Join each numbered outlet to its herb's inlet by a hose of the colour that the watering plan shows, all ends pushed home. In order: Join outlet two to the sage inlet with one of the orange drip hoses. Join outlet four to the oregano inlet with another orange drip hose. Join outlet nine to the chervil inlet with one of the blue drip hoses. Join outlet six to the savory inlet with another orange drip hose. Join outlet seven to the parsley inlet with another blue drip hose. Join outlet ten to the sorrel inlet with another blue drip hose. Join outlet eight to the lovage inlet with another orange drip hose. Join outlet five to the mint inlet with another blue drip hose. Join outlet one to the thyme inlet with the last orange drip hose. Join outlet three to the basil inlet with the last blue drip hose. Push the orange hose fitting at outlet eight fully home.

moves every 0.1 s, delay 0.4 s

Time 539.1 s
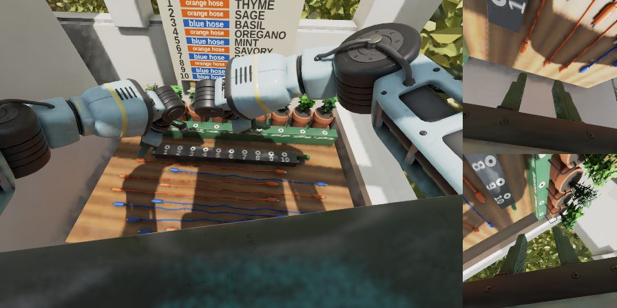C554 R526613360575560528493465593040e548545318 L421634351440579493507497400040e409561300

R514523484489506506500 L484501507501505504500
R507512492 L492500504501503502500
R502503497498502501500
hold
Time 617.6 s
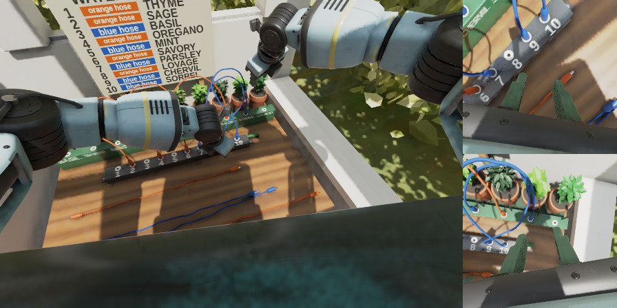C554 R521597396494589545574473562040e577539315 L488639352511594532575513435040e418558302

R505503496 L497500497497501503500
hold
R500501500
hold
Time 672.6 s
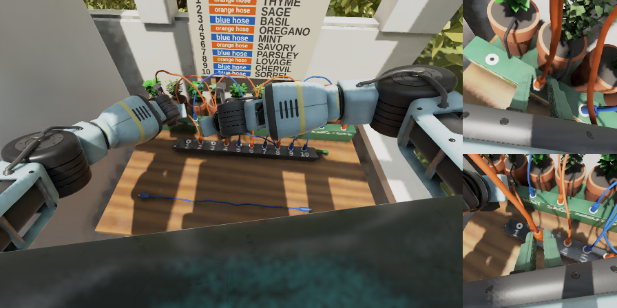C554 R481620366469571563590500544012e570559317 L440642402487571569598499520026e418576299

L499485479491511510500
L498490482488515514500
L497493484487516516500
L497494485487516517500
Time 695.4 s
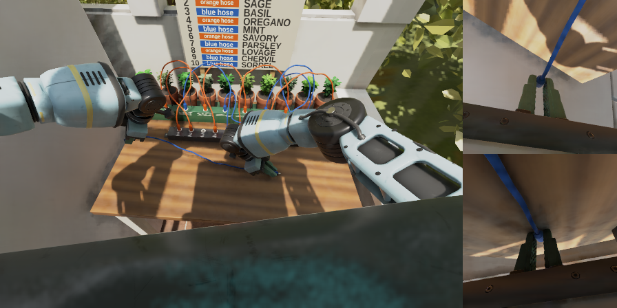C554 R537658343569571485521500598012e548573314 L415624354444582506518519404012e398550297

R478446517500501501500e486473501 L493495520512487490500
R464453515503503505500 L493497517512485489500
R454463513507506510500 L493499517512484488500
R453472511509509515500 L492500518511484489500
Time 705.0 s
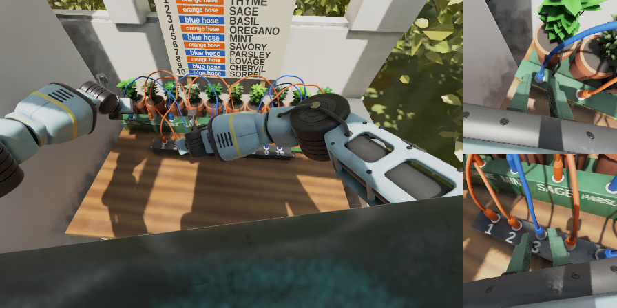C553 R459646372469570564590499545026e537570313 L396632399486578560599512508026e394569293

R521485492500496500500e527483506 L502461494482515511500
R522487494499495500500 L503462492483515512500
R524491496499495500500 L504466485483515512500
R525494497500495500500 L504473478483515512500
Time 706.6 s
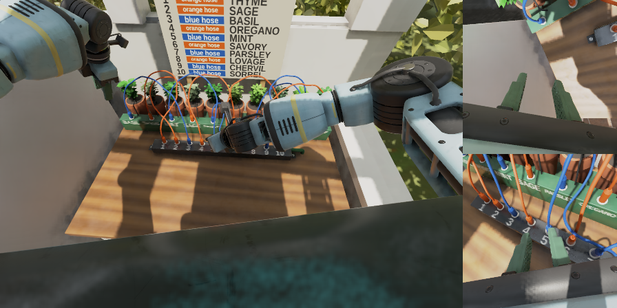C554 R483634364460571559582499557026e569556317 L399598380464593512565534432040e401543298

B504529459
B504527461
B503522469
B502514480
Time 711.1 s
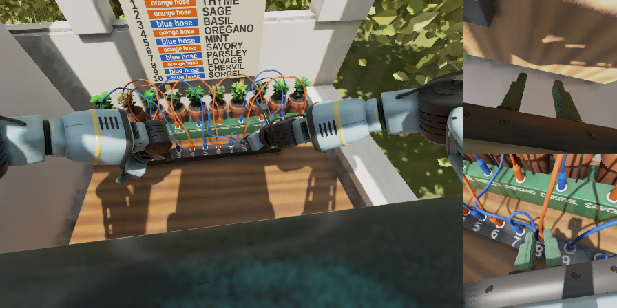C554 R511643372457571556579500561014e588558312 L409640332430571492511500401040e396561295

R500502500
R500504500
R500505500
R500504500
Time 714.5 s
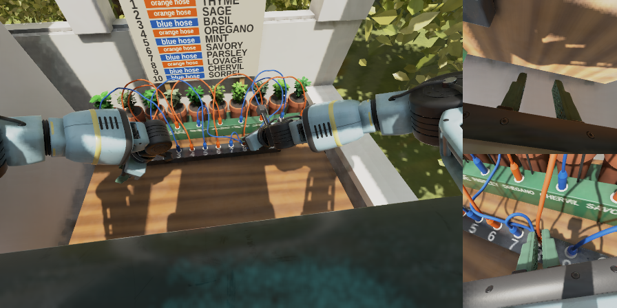C554 R510645373456571556579500561008e586559312 L409640331430571492511500401040e396561295

R500500500 L500500500
hold
R498500502
R497502503
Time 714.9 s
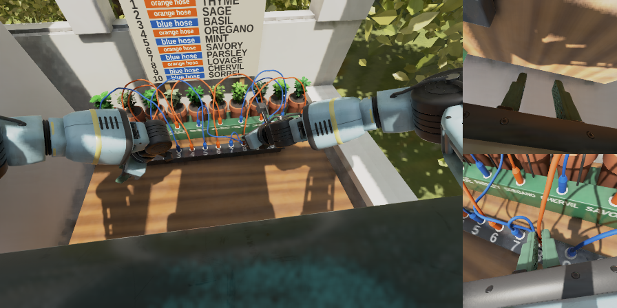C554 R509644373457571556579500561008e586558312 L409640332430571492511500401040e396561295

R498504503
R500506501
R500507499
R501508499
R501510500
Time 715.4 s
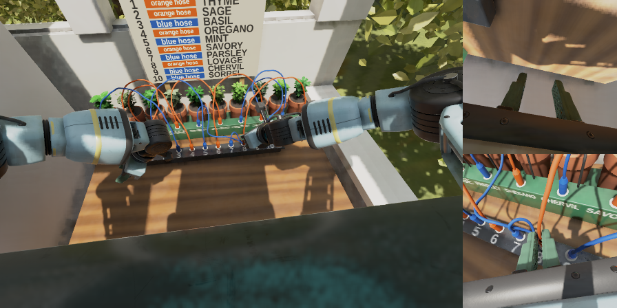C554 R509643374456571556579500561008e585558313 L409640332430571492511500401040e396561295

R501511500
R501512500
R501513499
hold
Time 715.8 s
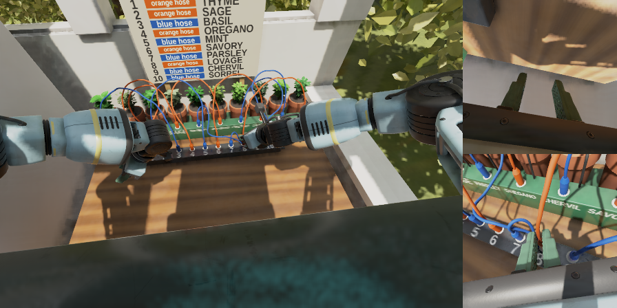C553 R508644375456570556579500562010e585559313 L409640332430571492511500401040e396561295

hold
hold
hold
R501507499
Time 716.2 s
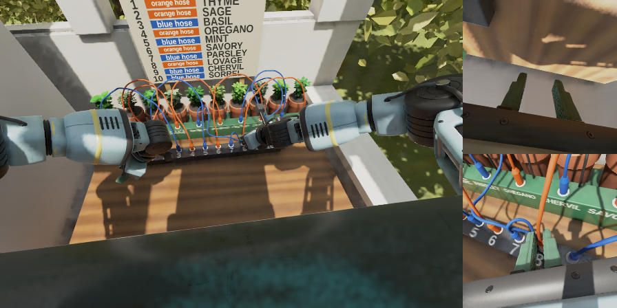C553 R508645376456569557579500562011e585561313 L409640332430571492511500401040e396561295

R502503498498500499507
R502499498
R501495499
R501493499
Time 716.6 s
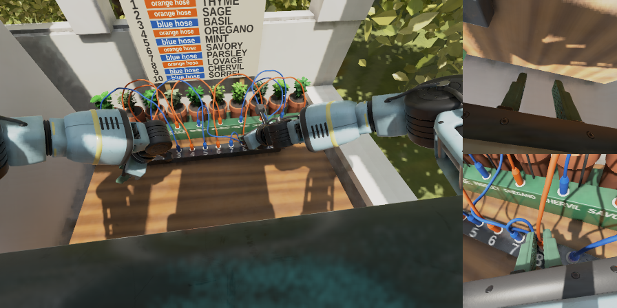C553 R508645375456569557579500561012e585561313 L409640332430571492511500401040e396561295

R501497498
R501500499
hold
hold
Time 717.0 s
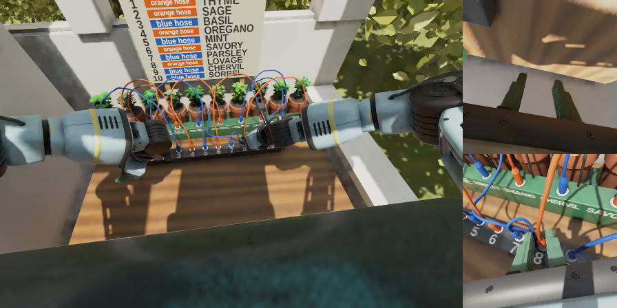C554 R509644374456570556579500561019e586559312 L409640332430571492511500401040e395560295

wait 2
R500503499
R500505499
R501506499
R500506500
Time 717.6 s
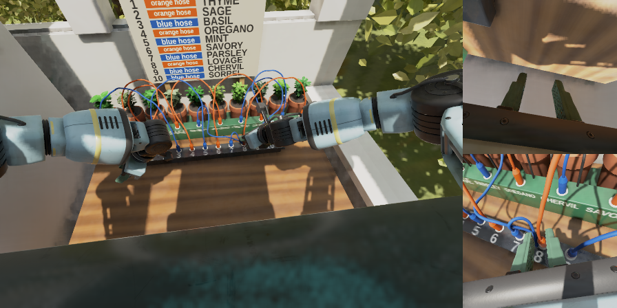C554 R509643374456571556579500561019e587558312 L409640332430571492511500401040e396561295

R500507500
R500506500
R500504500
R500503500
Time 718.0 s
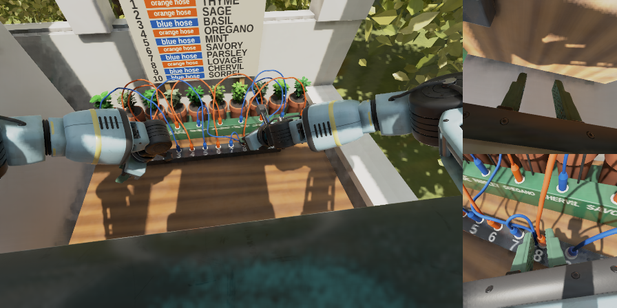C554 R510645373456571556579500561019e587560312 L409640332430571492511500401040e396561295

hold
hold
R500501500500500500481
hold
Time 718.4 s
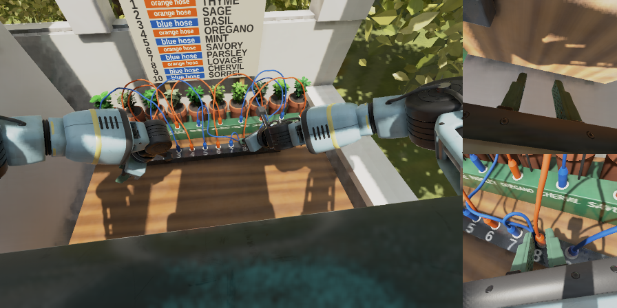C554 R509647374456571556579500561019e586562312 L409640332430571492511500401040e396561295

hold
hold
hold
R500502499
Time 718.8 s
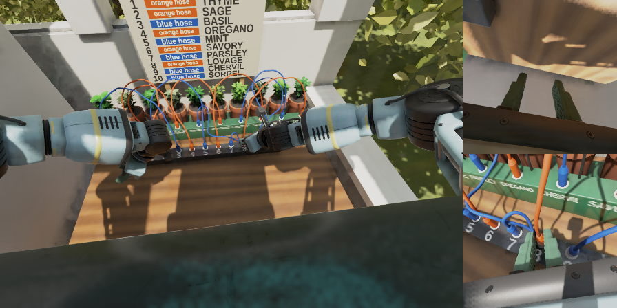C554 R509648374456570556579500562013e586562312 L409640332430571492511500401040e396561295

R500505499
R501507499
R501509498
R501510498
R502511498
hold
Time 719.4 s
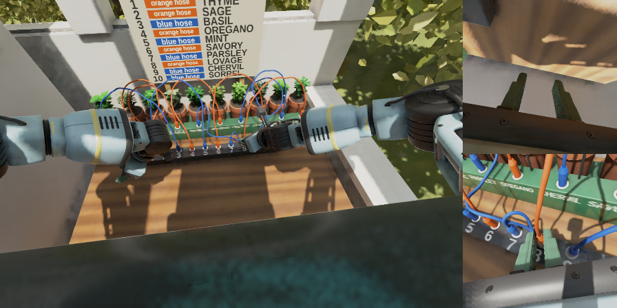C553 R509648374456570556579500561012e586563312 L409640332430571492511500401040e396561295

hold
R501509498
R501506499
R501504499498500498500
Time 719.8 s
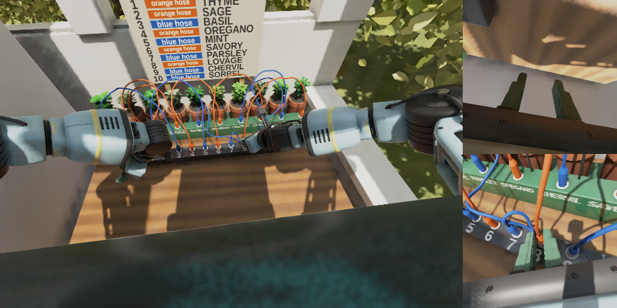C553 R509648374455569557579500562012e587564312 L409640332430571492511500401040e396561295

R501502499
R501500499e496492503
hold
hold
R500499500
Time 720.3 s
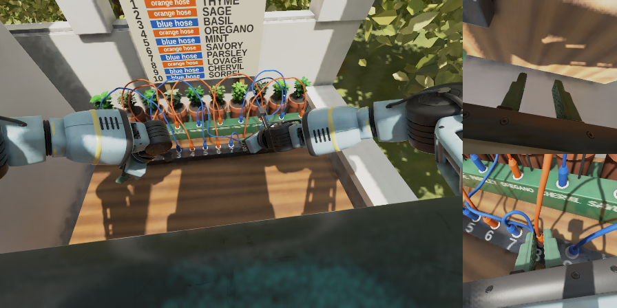C554 R510648373456570557579500561012e587563311 L409640331430571492511500401040e396561295

R500498500
hold
hold
R500500500
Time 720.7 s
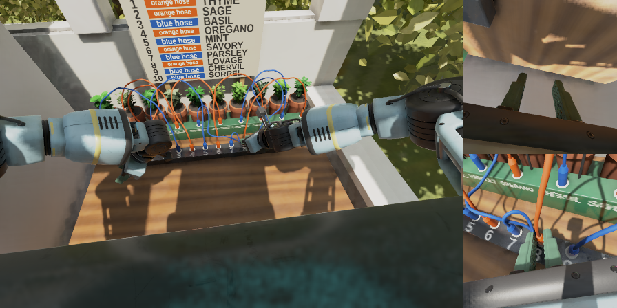C554 R510647373456570556579500561012e586561312 L409640331430571492511500401040e396560295

hold
hold
hold
R500500500500500500515
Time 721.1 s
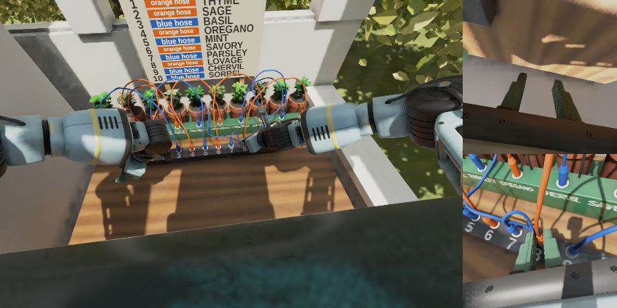C554 R510647373457571556579500561012e586561312 L409640331430571492511500401040e396560294

R500500500500500500513
hold
hold
R503497496 L500498501
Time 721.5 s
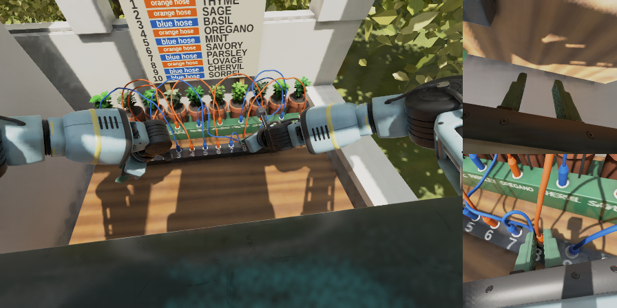C554 R510647373457571556579500561014e586561312 L409640331430571492511500401040e396560295

R508487489 L499493505
R510480479500503500500 L499488509
R508481469500509500500 L499484511
R503487461500514500500e514506493 L499482512
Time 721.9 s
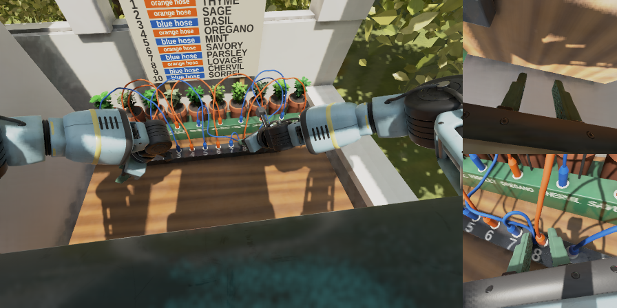C554 R510647373457571556579500561025e586561312 L409640331430571492511500401040e396561295

R497496457500517500500e503513497 L498480514
R492504455500514500500e494520500 L498480515
R488511454500507500500e490523500 L498482514
R488514457500502500514e490522500 L499485511
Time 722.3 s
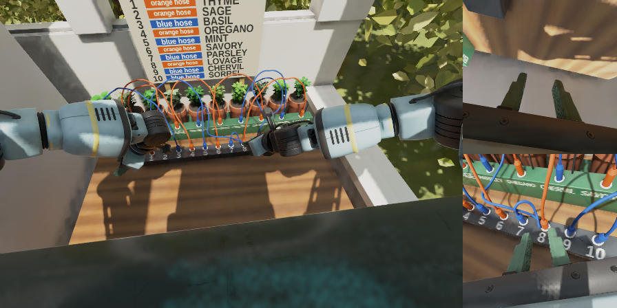C554 R513640362462571559584500554025e594558309 L408634336430571492511500401040e396558295

R490512466e490518500 L500487509
R493510477e493513499 L499491507
R496505489e496506499 L499495504
hold
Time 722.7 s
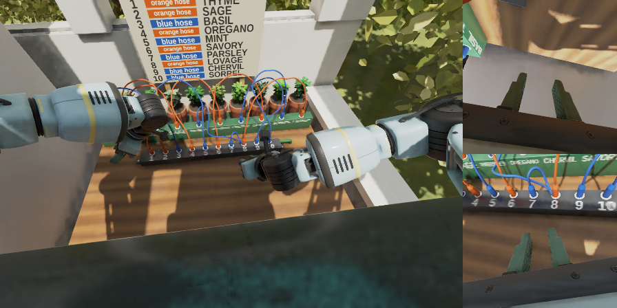C554 R509642343472571565592500540026e593565308 L408626341430571492511500401040e397554296

L500501499
hold
hold
hold
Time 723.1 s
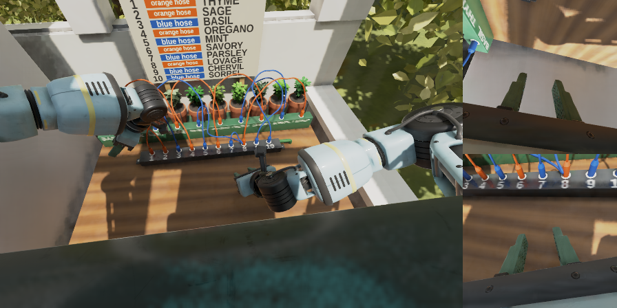C554 R506645335472571565592500540039e590571308 L407623344430571492511500401040e398552297

hold
hold
hold
hold
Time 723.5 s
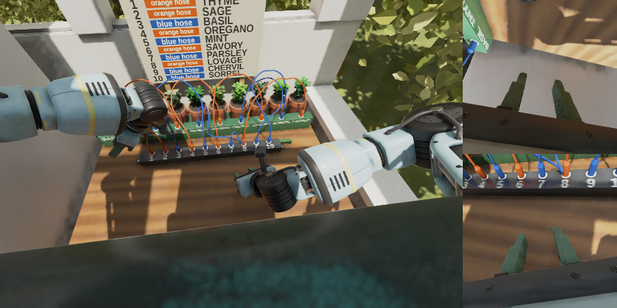C554 R506645335472571565591500540039e590571308 L407623344430570492511500401040e398552297

hold
hold
hold
hold
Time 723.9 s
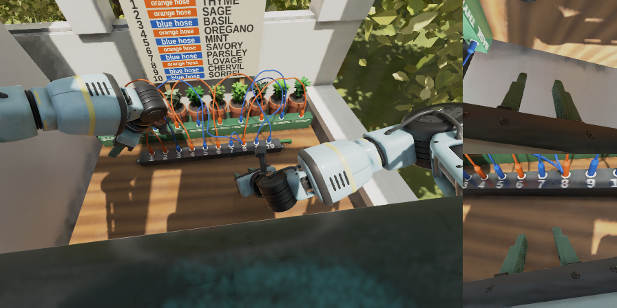C554 R506645335472571565591500540039e590571308 L407623344430570492511500401040e398552297

hold
hold
hold
hold
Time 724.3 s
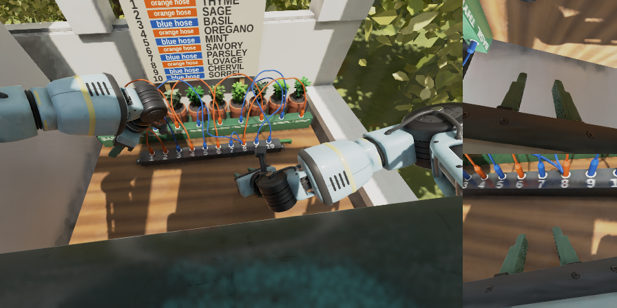C554 R506645335472571565591500540039e590571308 L407623344430570492511500401040e398552297

done
